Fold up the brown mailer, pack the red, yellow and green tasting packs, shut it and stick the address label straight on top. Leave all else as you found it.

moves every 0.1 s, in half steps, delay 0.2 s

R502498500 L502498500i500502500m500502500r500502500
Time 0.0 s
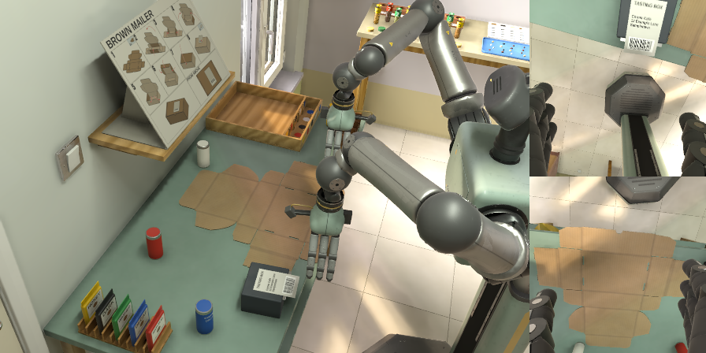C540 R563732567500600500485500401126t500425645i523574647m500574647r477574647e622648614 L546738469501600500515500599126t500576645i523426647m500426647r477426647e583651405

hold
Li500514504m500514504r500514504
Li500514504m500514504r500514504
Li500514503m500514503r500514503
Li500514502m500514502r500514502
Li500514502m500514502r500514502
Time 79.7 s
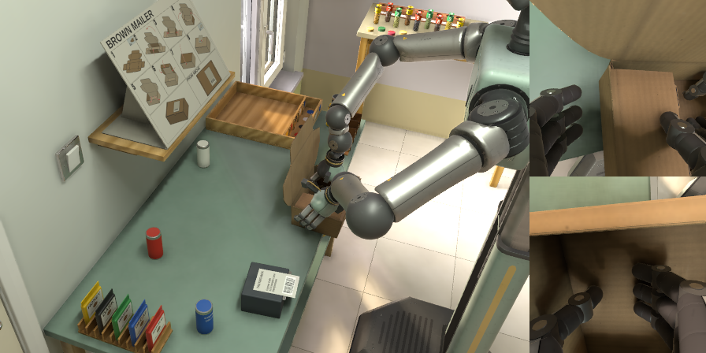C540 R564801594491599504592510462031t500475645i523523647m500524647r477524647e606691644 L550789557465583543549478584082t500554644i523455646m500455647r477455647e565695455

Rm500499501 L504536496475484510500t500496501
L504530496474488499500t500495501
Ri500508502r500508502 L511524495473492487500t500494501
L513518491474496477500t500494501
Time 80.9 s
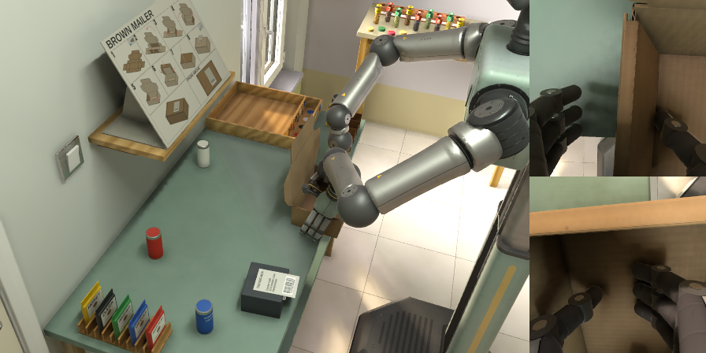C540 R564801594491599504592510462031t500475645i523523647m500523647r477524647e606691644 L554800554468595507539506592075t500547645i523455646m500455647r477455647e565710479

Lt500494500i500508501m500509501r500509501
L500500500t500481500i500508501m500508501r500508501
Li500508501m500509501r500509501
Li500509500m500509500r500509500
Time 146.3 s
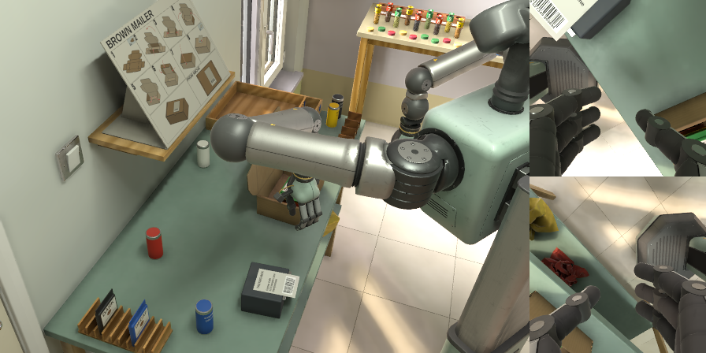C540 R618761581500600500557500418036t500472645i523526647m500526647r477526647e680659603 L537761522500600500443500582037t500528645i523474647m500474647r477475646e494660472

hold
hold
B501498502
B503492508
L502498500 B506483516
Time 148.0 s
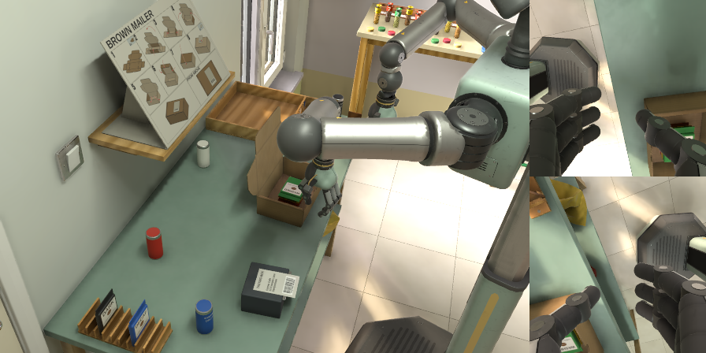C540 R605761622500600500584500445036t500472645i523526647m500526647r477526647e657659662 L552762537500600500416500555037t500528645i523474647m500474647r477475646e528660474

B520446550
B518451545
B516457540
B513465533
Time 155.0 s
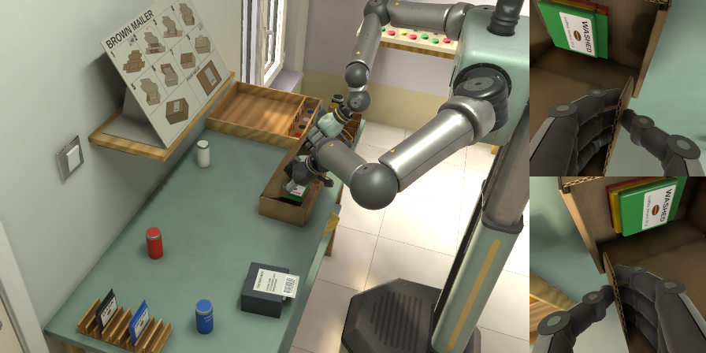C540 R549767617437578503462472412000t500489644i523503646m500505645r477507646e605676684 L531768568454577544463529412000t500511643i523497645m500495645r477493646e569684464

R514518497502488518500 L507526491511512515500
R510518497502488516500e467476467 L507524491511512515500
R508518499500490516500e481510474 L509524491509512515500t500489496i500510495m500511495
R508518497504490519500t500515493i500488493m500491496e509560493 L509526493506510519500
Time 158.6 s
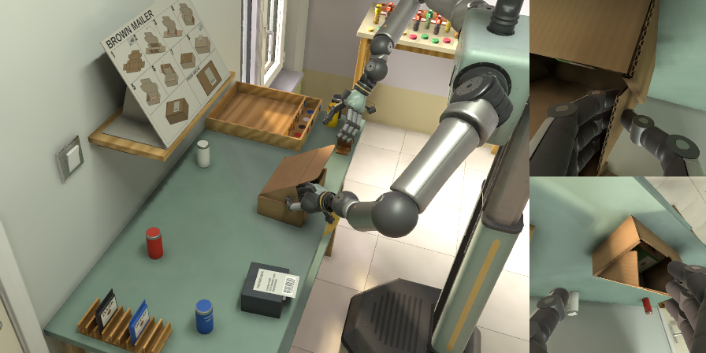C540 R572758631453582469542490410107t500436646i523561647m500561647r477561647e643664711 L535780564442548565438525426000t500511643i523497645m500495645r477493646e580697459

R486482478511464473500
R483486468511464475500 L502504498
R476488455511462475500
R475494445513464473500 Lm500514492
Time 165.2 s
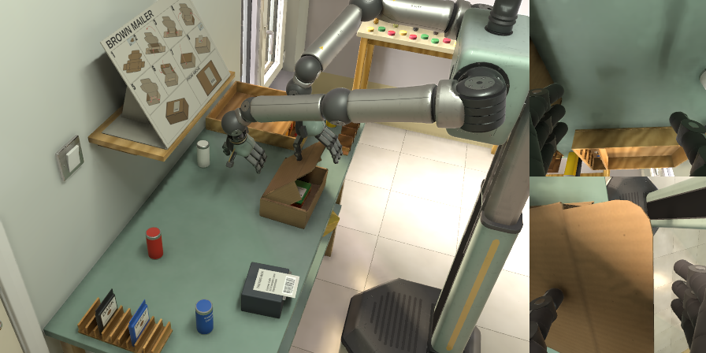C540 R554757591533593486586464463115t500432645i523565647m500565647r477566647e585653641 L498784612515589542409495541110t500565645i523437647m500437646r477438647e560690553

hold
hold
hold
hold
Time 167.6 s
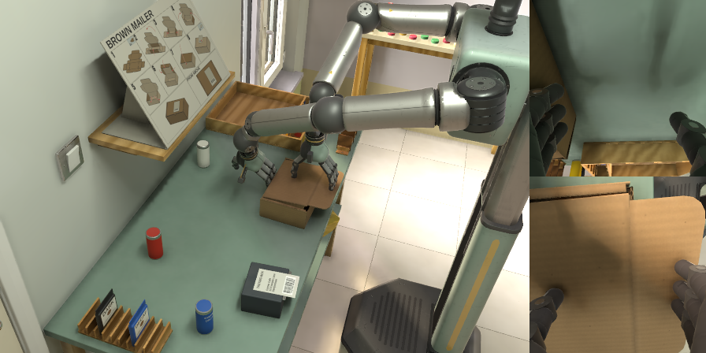C540 R553781591505600498593495463116t500432645i523566647m500566647r477566647e584663640 L505791606513589544407495537110t500565645i523437647m500438647r477438647e553685537

R496514502508500523500r500499500e502528504
R489514505510502523500r500498500e502536500
R483514508510502523500m500497500e504534504
R485510509506500517500i500496501r500495501
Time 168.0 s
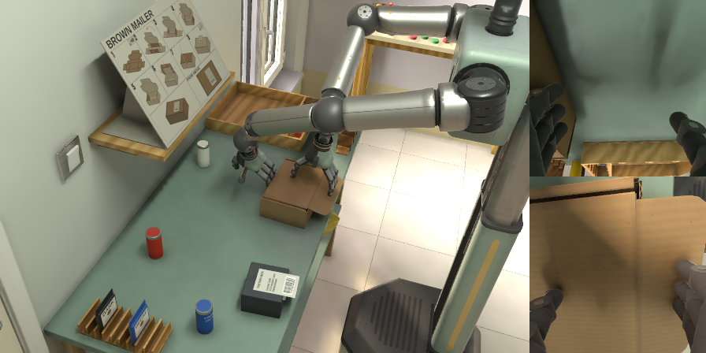C540 R552784591489599504592512464117t500432645i523567646m500567646r477568646e584665640 L505791606513589544407495537110t500565645i523437647m500437647r477438647e553685537

R491506507m500494501
Ri500494502m500494502r500493502 Li500499499
Ri500493502m500493502 Li500498499m500496498
R496500504r500492502
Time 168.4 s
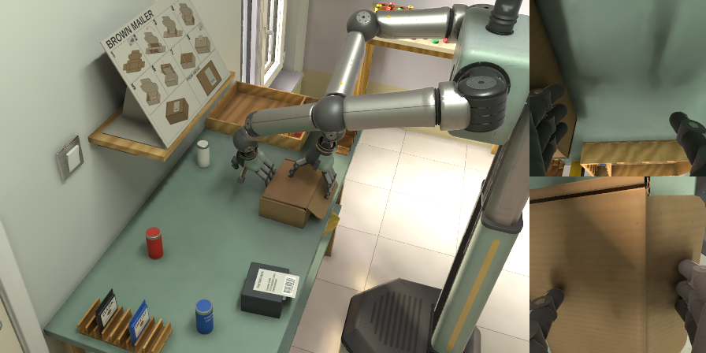C540 R550786591479597508591522464118t500433645i523569646m500569645r477569645e585670640 L505791606512589544407494537108t500565645i523438647m500439648r477438647e553685538

Ri500493502m500493502 Lm500495498
Ri500493502m500493502r500492502 Li500497499m500494498
Ri500492502r500492502 Li500496499m500493498
Rm500493502r500492502 Lm500492498
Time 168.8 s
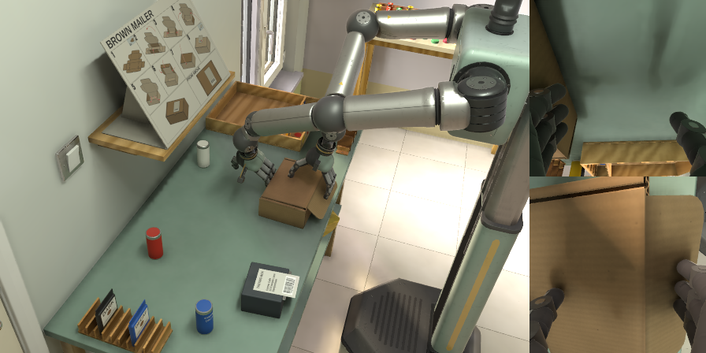C540 R550786591479597509591522464117t500433645i523568646m500567646r477568646e585670640 L505791606512589544407494537107t500565645i523439647m500440647r477438647e553685538

Rr500492502 Li500496499
R498498502501502506500t500502500i500494501m500493501r500493501 Li500496499m500492498
R498496500503500510500t500505499i500492500m500491500r500492500 Li500496499m500492498
R498494498t500508499i500490500m500489500r500489500 Lm500491497
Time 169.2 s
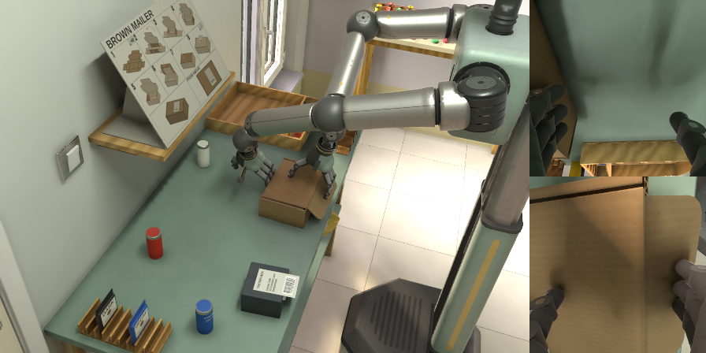C540 R550786591479597509591522464115t500433645i523566646m500566646r477566646e585670640 L505791606512589544407494537108t500565645i523438647m500439647r477438647e553685538

R494494499t500510500i500487501m500486501r500487501 Li500496498
R492490503502502504500t500508500i500486501m500485501r500486501
R489482507t500506500i500486501m500485501r500485501 Li500496499
R489474507t500505500i500487501
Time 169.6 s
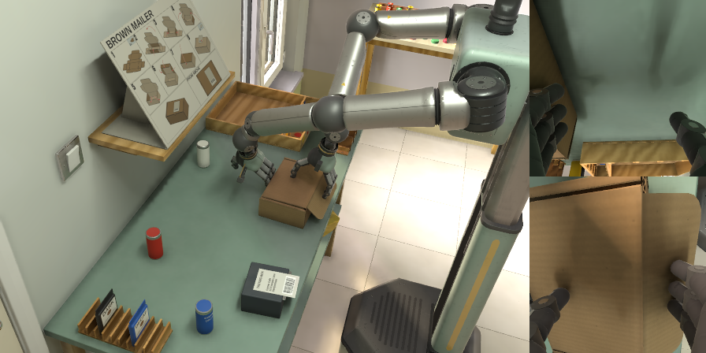C540 R551785591476597509590526465102t500440645i523561646m500560646r477560646e585669639 L505791606512589544407494537109t500565645i523437647m500438647r477438647e553685538

R489468507500500500500t500505500i500494501m500493501r500494501 Lm500491497
R489466507498500498500t500506500i500495500m500494500r500494500 Lm500492498
R491464505498500496500t500506500i500496500r500496500 Li500499500
R494464503498500496500t500501500m500497500 Li500502501
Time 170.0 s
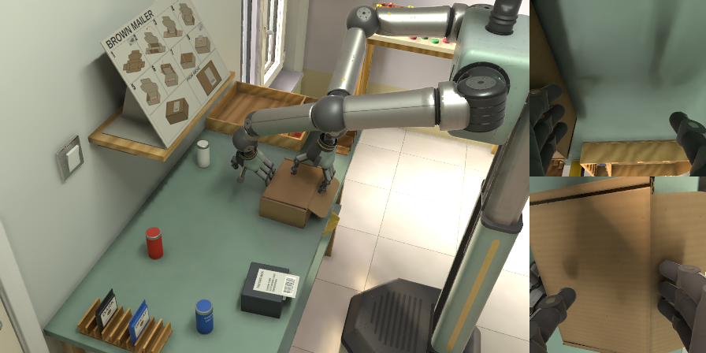C540 R549780591476597510590526465085t500447645i523550647m500549646r477549647e585666640 L505791606513589544407495538112t500565645i523435646m500436646r477438647e553685538

R491466505498500496500t500510500i500492500m500492500r500492500 Li500503501m500500501
R491474505498500496500t500519498i500487499m500487499r500487499 Lm500501500
R491484505498500496500t500513500i500490500m500491500r500491500 Lm500502500
R489492505498500496500t500496500i500499500m500506500r500505500 Lm500502500
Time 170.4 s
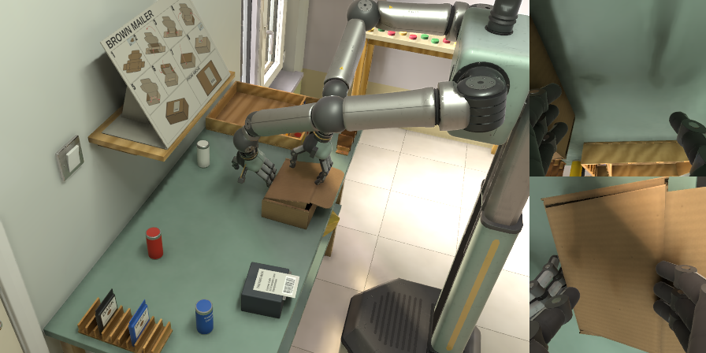C540 R547773592479597508591522464075t500451645i523547647m500544646r477545647e585661643 L505791606513589544407495537116t500565645i523435646m500431645r477438647e553685537

R487496507498500496500i500501500 Lm500501500
R491498505498500496500
R496500504i500497500 Lm500501500
Ri500495500
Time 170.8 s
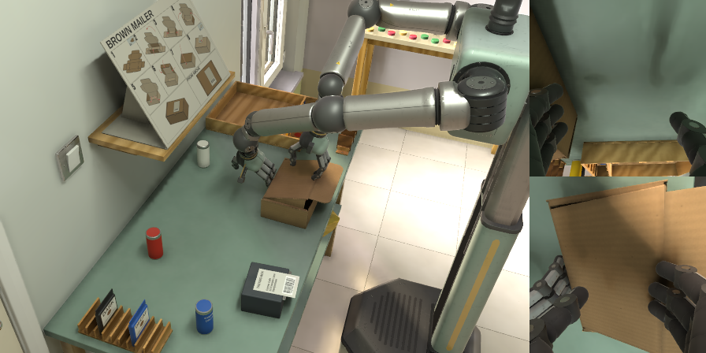C540 R545771593483598507592518464067t500457645i523548647m500542646r477542646e585660644 L505791606513589544407495538112t500565645i523436647m500436646r477438647e553685537

Ri500493500
Ri500492500 Lm500499500
R506498499498498498500t500496500i500495501m500504501r500504501
R514494497495496487500t500492500i500499501m500507500r500508500
R523490494492496481500t500489500i500506501m500510500r500510500 Lm500499500
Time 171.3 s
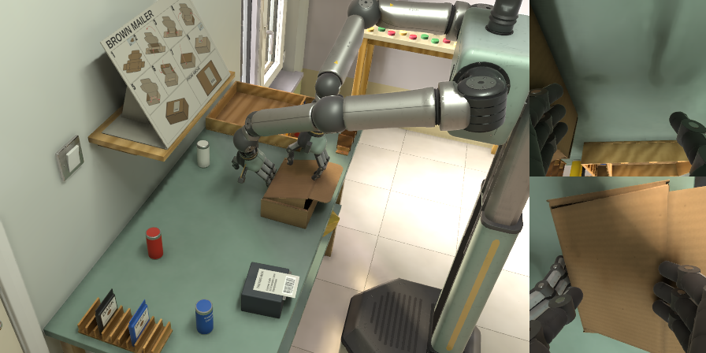C540 R544771593485599506592517464074t500453645i523550646m500545646r477545646e585660644 L505791606513589544407495538110t500565645i523436647m500438646r477438647e553685537

R527490493492498479500t500488500i500512500m500511500r500511500
R531492491492498479500t500488500i500514500m500512500r500512500
R533494491492498479500t500492500i500512499m500510500r500511500
R533494491494500479500t500493500
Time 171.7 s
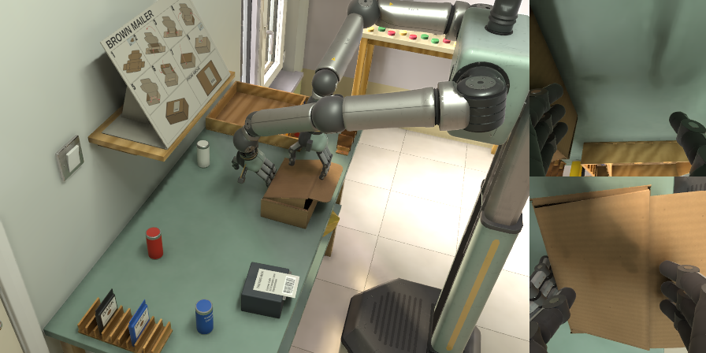C540 R548770592496600501594504465093t500444645i523553647m500555647r477555647e585660645 L505791606513589544407495537110t500565645i523436647m500437647r477438647e553685537

R533496489494500481500t500495500
R533500489495500487500
R531504491
R525510492502500504500
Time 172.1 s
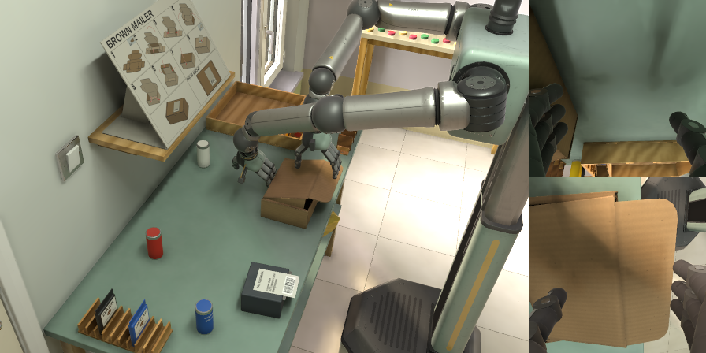C540 R555769590512599496593488466112t500435645i523564647m500565647r477565647e585662646 L505791606513589544407495537110t500565645i523436647m500437647r477438647e553685537

R515512495505500513500e498498496
R504512500504500517500
R496510504505500515500
R494506503503500508500
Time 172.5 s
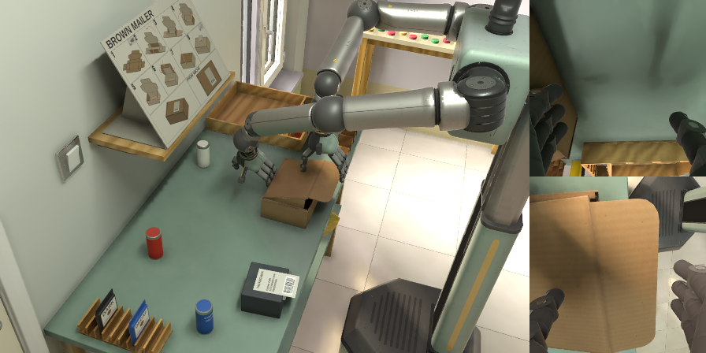C540 R560771588510599497593490466114t500433645i523565646m500565647r477566647e585663646 L505791606513589544407495537110t500565645i523437647m500437647r477438647e553685537

hold
hold
hold
R512514499503500510500 L505498494500496500500
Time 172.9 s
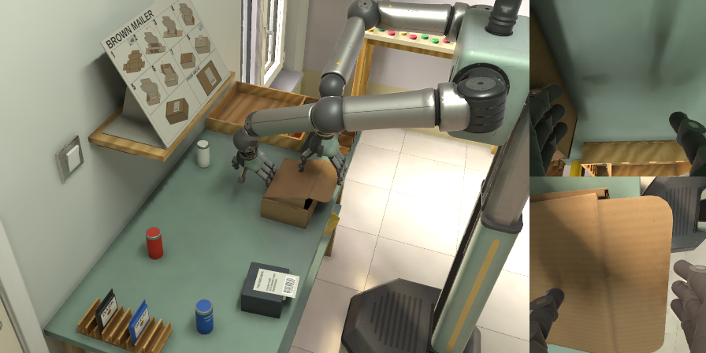C540 R558773588503600499594497466114t500433645i523565646m500565647r477566647e585662646 L505791606513589544407495537110t500565645i523437647m500437647r477438647e553685537

R517526496506500519500 L503500492500492500500
R510524497508500521500 L503498492
R496516502508500521500
R491514505509500527500
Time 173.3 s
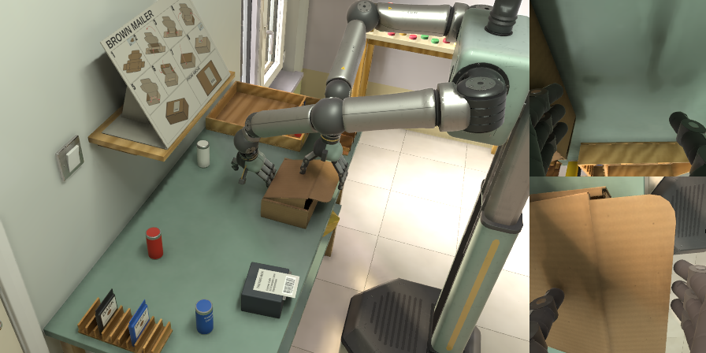C540 R560776588494600502594506466114t500433645i523565646m500565647r477566647e585664645 L505792605511589545406495534110t500565645i523437647m500437647r477438647e553685535

R492512503509500531500 L504498500
R483498506506500521500
R473486511502500504500r500499500
R462480516497502492500
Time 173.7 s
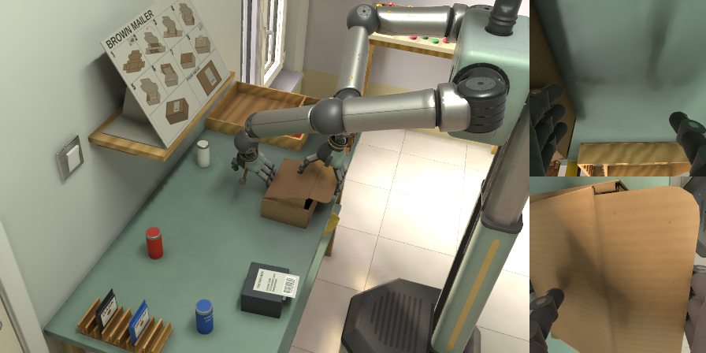C540 R557779589475596509591526467115t500433645i523566646m500566646r477567647e585666641 L505791605511589545406495534110t500565645i523437647m500438647r477438647e552685534

R456482518495502485500r500497501
R450496521495500487500i500497501r500495501 Li500497499m500495498r500499499
R448512521497500492500i500497502m500496502 Li500496498m500494498
R448518521i500496502m500495502r500494502 Li500495498m500493498
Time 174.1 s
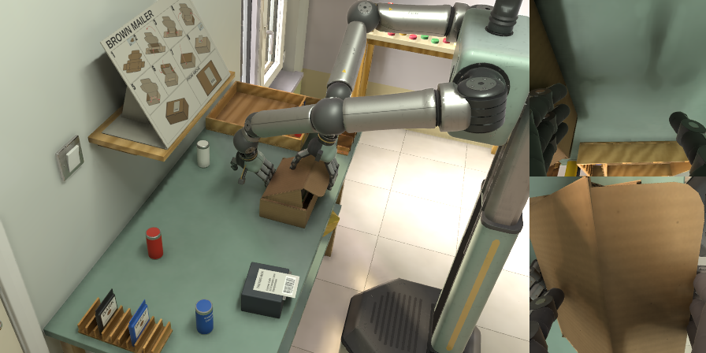C540 R550776591482598507592520467118t500433645i523568646m500568646r477569646e585664643 L504791605511589545406494534106t500565645i523440648m500441648r477438647e553685535

R452514519 Lm500492498
R471508513500500502500m500496501
R493498505e499496494 Li500496499m500493498
R523480494497502494500m500497500
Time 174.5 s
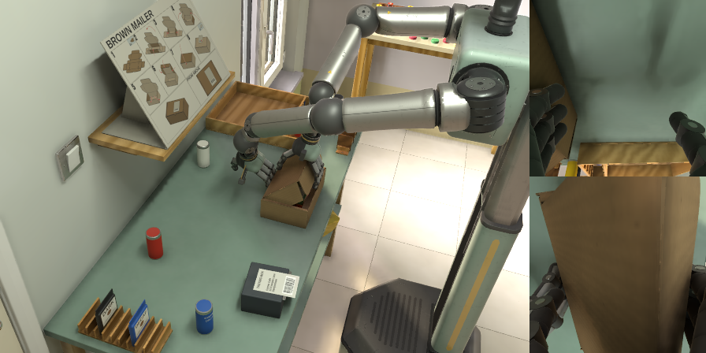C540 R540780595485599506593517467115t500433645i523565647m500566647r477565647e585666642 L505791605511589545406495534109t500565645i523437646m500438647r477437646e552685535

R544464486495502487500
R546456485494500483500i500500499m500499500 Li500499500
R542450486494500483500i500501499 Li500501501m500496499
R544448486m500501500r500499500 Li500502501
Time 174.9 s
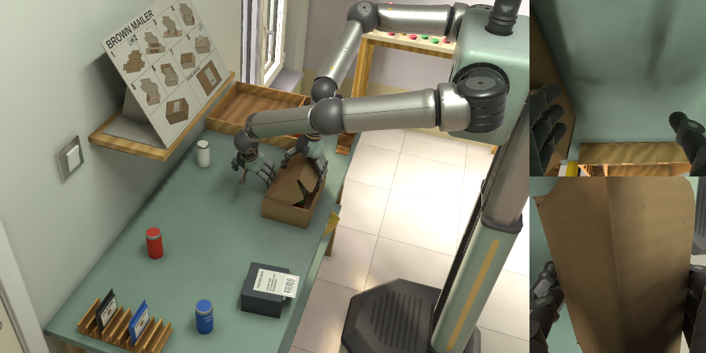C540 R545775593490599504593511466112t500433645i523564647m500563647r477564647e585664643 L505792605511589545406495534111t500564645i523435646m500436646r477437646e553685535

R548454487 Lm500498500
R533470489m500502499r500502499
Li500501500m500501500
R504498500 Lm500501500
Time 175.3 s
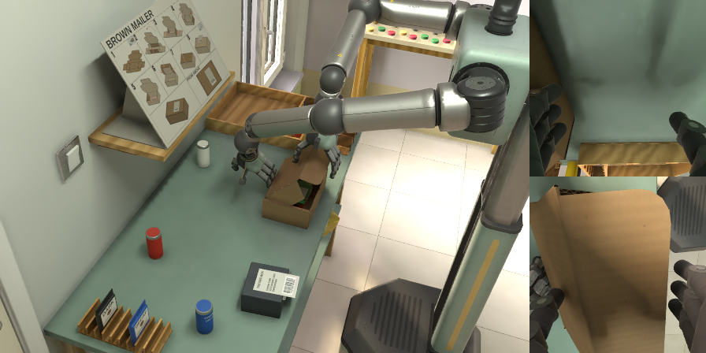C540 R554766590495600502594505466113t500433646i523565646m500564647r477563647e586658647 L505792605511589545406495534114t500565645i523436647m500433646r477437646e553685535

Rm500501500 Lm500502500
Lm500502501
Lm500502501
L504498500
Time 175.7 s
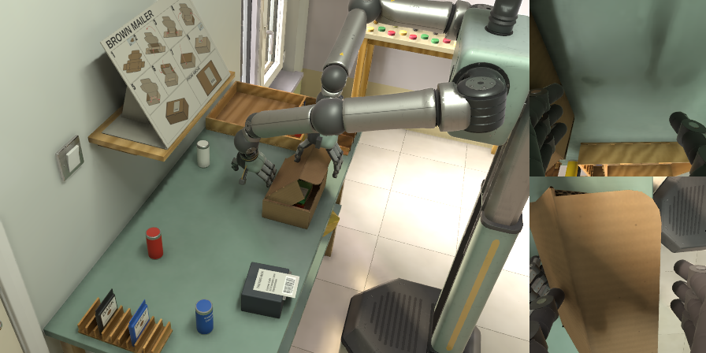C540 R554765590496600502594505465114t500433646i523565646m500565646r477565646e586657647 L505792605511589545406495534112t500565645i523437647m500435646r477437646e553685535

L502498502
Lm500501500
hold
hold
R496482504495498485500 L506498497
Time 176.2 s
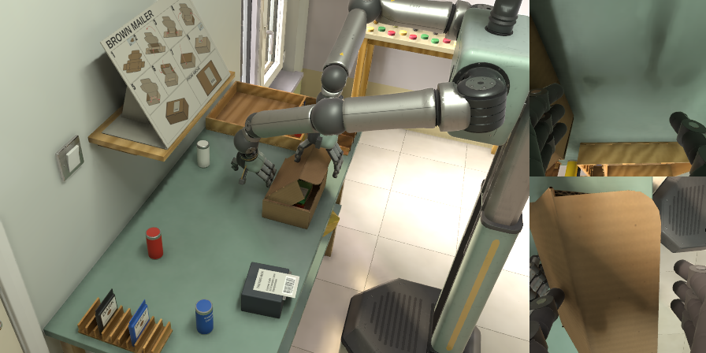C540 R554765590496600502594505465115t500433646i523565646m500566646r477565646e586657647 L505792605511589545406495534111t500565645i523437647m500436647r477437646e553685535

R487466507491498473500 L509498495500498500500
R477460510489498469500
R473464511491500471500 L504496498
R460472514 L504496498
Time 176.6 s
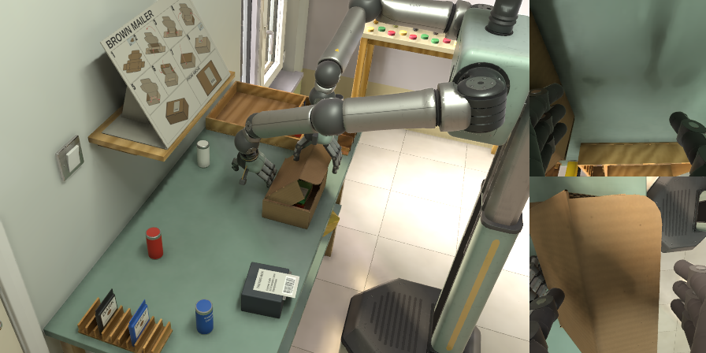C540 R553762591506600498594494466115t500433645i523565646m500566646r477565646e586656647 L506792605511589545406495534110t500565645i523437647m500437647r477437646e552685534

R456484516498500498500
R471492511
hold
hold
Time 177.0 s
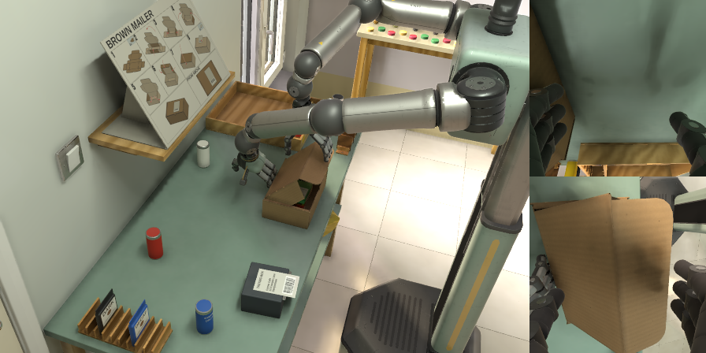C540 R545756593519598493592480467115t500433645i523565646m500566646r477565646e585655642 L506792605511589545406495533110t500565645i523437647m500437647r477437646e552685533

hold
R508500501506500517500t500503499i500496500m500496500r500496500
R514500497511500531500t500507499i500492500m500492500r500492500
R519500496511500535500t500510499i500490500m500490500r500490500
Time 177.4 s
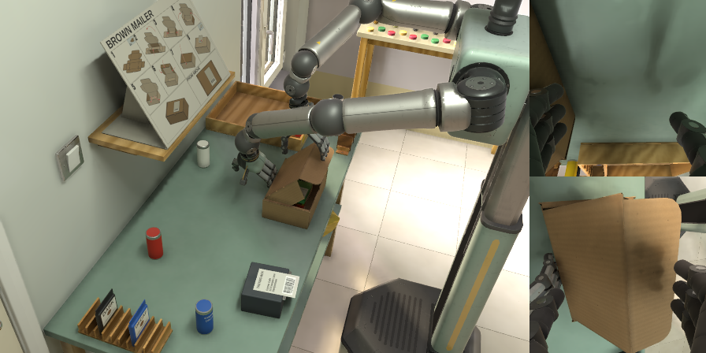C540 R544756594518598493592480467115t500433645i523565646m500566646r477565646e585655641 L506792605511589545406495533110t500565645i523437647m500437647r477437646e552685533

R519506496511500533500t500510500i500489500m500489500r500489500e504488517
R514522497508500523500i500489500m500489500r500489500
R510538497505500515500t500506500i500494500m500494500r500494500
R504548498503500510500t500506500i500494500m500494500r500494500
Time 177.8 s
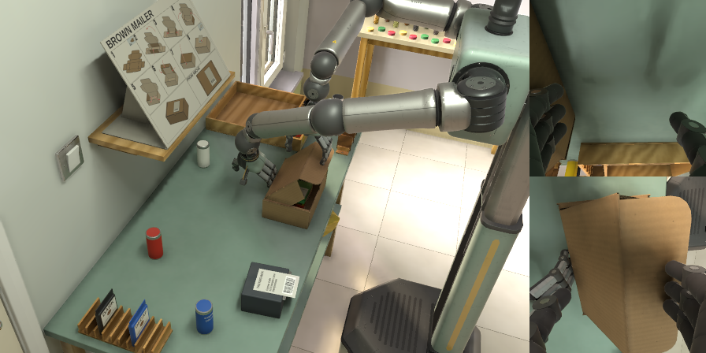C540 R546757593494600502594506467095t500442645i523555646m500555646r477555646e586652647 L506791605511589545406495533110t500565645i523437647m500437647r477437646e552685533

R498548502503500510500t500507500i500495500m500495500r500495500
R489538505t500499500i500497500m500496500r500496500
R487532507502500504500t500501501i500496501m500496501r500496501
R493530505
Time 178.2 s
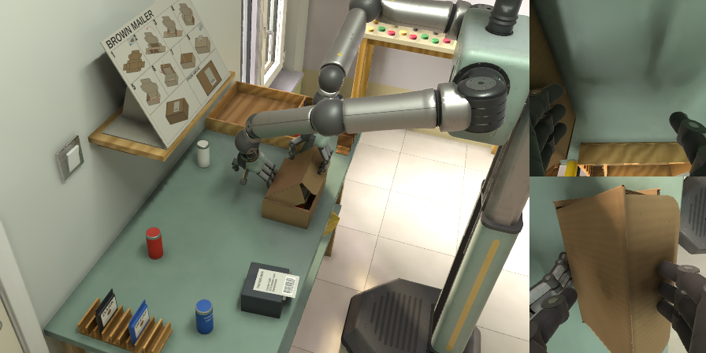C540 R546766593486599505593515467083t500448645i523549646m500549646r477549646e585657646 L506792605511589545406495533110t500565645i523437647m500438647r477437646e552685534

R504530500 Lm500498499
R510532499i500497500
R512528497i500497500 Lm500497499
R510518499t500504500i500493500m500493500r500493500
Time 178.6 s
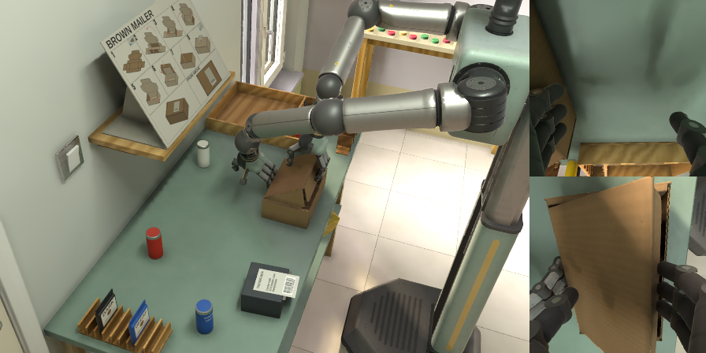C540 R545773593484599506593517467081t500449646i523548647m500548647r477548647e585662644 L506791605511589545406495533108t500565645i523438647m500439647r477437646e552685534

Rt500506500 Lm500496499
Rt500507500i500493500m500492500r500492500
Rt500507499i500493499m500492499r500492499 Li500498500m500495499
Rt500507499i500492499m500492499r500492499
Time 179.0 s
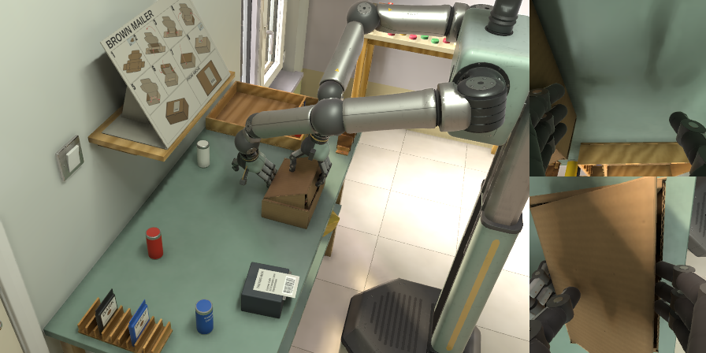C540 R547777593484599506593517467076t500452646i523545647m500545647r477545647e585665644 L505791605511589545406495534108t500565645i523438647m500439647r477437646e552685534

Rt500497499i500503500m500503500r500503500
Ri500505500m500505500 Lm500495499
Rt500495500i500506501m500506501r500506501 Li500499499
Ri500503500m500503500r500502500 Lm500495498
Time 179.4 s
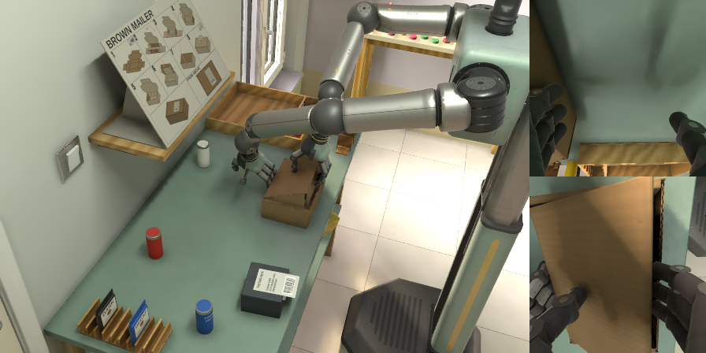C540 R547777593484599506593517467066t500458645i523541646m500542646r477542646e585665644 L505791605511589545406495534109t500565645i523437647m500438647r477437646e552685534

Lm500495498
Ri500499500m500499500 Lm500494498
Ri500498500m500497500r500497500
R502510502500500502500i500497500r500496500e499504494
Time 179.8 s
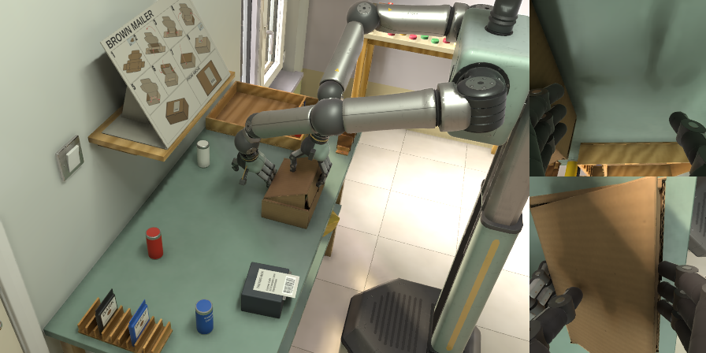C540 R547777593484599506593517467078t500453645i523549646m500549646r477549647e585665644 L505792605511589545406495534109t500565645i523437646m500438647r477437646e552685534

R502520502i500496500m500496500
R502520502497500488500m500495500r500495500
R502514502493500473500i500495500r500495500
R508510501487500467500t500502500i500497500m500497500r500497500
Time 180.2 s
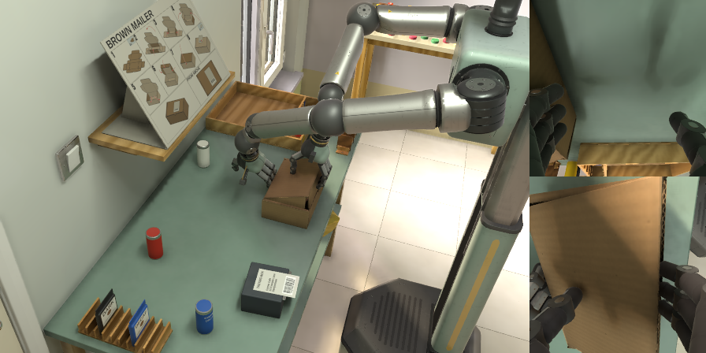C540 R547780593485599506593516467078t500453645i523548646m500548646r477549646e585665643 L505791605511589545406495533109t500565645i523437646m500438647r477437646e552685533

R514508497487500467500t500508500i500495500m500495500r500494500 Li500498500
R516492498494500483500t500515499i500493500m500492500r500492500 Lm500494498
R514474497502500504500i500493500 Li500499500m500495499
R496466504508500521500t500496500i500502500m500502500r500502500 Li500501500m500502501
